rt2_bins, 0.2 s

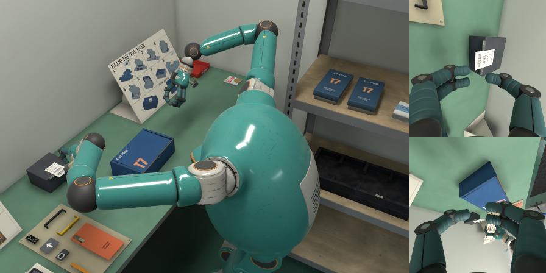R 419 -279 190, 25 55 -80, -79 59 15, 25, tips 0 -21 129, 12 20 131, -12 20 131. L 638 126 126, 66 -10 -74, 73 -12 67, 24, tips 0 21 130, 12 -20 131, -12 -20 131. Base. Camera -243 1019 1201, 28 -72 -63, -93 -36 -1

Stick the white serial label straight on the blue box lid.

0 128 128 128 128 128 128 206 128 128 128 128 128 128 128 128 128 130 129 128 128 128 128 206 128 128 128 128 128 128 128 128 128 128 128 128
